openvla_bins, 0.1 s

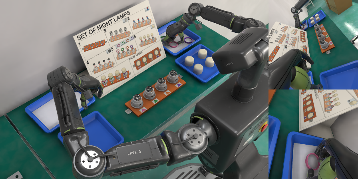R 205 -233 1691, 0 67 75, -98 15 -14, 25, tips 16 19 107, 16 75 108, 6 43 74, -10 40 66, -21 39 60. L -157 42 1217, 1 67 74, -62 58 -52, 40, tips 15 -9 124, 15 -84 125, 7 -43 74, -10 -40 66, -22 -39 59. Base. Camera 1106, 0 -67 -75

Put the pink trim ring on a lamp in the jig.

128 124 123 128 128 128 28 128 128 128 128 128 128 128 128 127 128 128 127 128 128 127 128 128 128 128 128 128 105 128 128 128 128 128 128 128 128 128 128 128 128 128 128 128 128 128 128
